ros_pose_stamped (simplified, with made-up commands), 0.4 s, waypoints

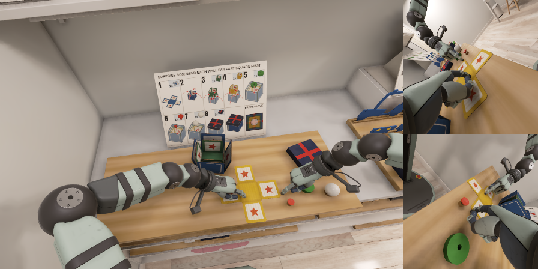R 412 -193 32, 0 -7 -100, 2 100 -7, 0, tips 28 65 80, 24 93 102, 5 33 53, -9 31 49. L 421 45 20, -1 -13 -99, 1 99 -13, 0, tips 28 -66 79, 25 -94 101, 4 -33 53, -8 -32 49. Base. Camera 165 133 715, 61 -4 -79, -12 -99 -5
right_pose: {position: {x: 0.4125, y: -0.1932, z: 0.0318}, orientation: {x: 0.008, y: 0.999, z: -0.037, w: 0.002}}
right_gripper: {position: 0.0000}
right_thumb: {thumb_x: 0.0278, thumb_y: 0.0653, thumb_z: 0.0795}
right_index: {index_x: 0.0237, index_y: 0.0927, index_z: 0.1017}
right_middle: {middle_x: 0.0048, middle_y: 0.0335, middle_z: 0.0535}
right_ring: {ring_x: -0.0086, ring_y: 0.0312, ring_z: 0.0493}
left_pose: {position: {x: 0.4209, y: 0.0450, z: 0.0201}, orientation: {x: -0.005, y: -0.998, z: 0.067, w: 0.003}}
left_gripper: {position: 0.0000}
left_thumb: {thumb_x: 0.0279, thumb_y: -0.0658, thumb_z: 0.0789}
left_index: {index_x: 0.0245, index_y: -0.0938, index_z: 0.1010}
left_middle: {middle_x: 0.0044, middle_y: -0.0334, middle_z: 0.0533}
left_ring: {ring_x: -0.0082, ring_y: -0.0318, ring_z: 0.0493}
base: {forward: 0.0000, left: 0.0000, turn_left: 0.000}

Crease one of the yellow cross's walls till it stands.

right_pose: {position: {x: 0.4122, y: -0.1883, z: 0.0279}, orientation: {x: 0.008, y: 1.000, z: -0.020, w: 0.002}}
right_thumb: {thumb_x: 0.0278, thumb_y: 0.0652, thumb_z: 0.0795}
right_index: {index_x: 0.0247, index_y: 0.0917, index_z: 0.1017}
right_middle: {middle_x: 0.0048, middle_y: 0.0335, middle_z: 0.0534}
right_ring: {ring_x: -0.0086, ring_y: 0.0312, ring_z: 0.0492}
left_pose: {position: {x: 0.4207, y: 0.0447, z: 0.0161}, orientation: {x: -0.004, y: -0.998, z: 0.064, w: 0.003}}
left_thumb: {thumb_x: 0.0285, thumb_y: -0.0664, thumb_z: 0.0792}
left_index: {index_x: 0.0236, index_y: -0.0916, index_z: 0.1021}
left_middle: {middle_x: 0.0044, middle_y: -0.0334, middle_z: 0.0532}
left_ring: {ring_x: -0.0084, ring_y: -0.0316, ring_z: 0.0498}
